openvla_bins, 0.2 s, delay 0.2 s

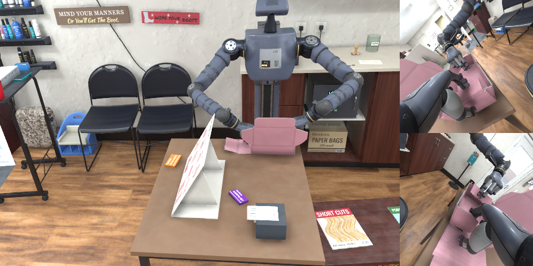R 277 44 1922, 30 84 45, 95 -22 -24, 31, tips 16 24 122, 23 70 125, 6 70 125, -10 41 64, -22 39 58. L 467 15 1862, -14 85 51, 98 19 -5, 51, tips 15 -14 125, 24 -78 125, 7 -82 126, -10 -41 66, -21 -39 60. Base. Camera 1828, -6 -87 -49

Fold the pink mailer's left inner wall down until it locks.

126 101 113 132 133 129 104 127 135 129 128 128 128 128 128 128 128 128 128 128 128 128 128 128 128 128 128 128 89 128 128 128 128 127 128 128 128 128 128 128 128 128 128 128 128 128 128
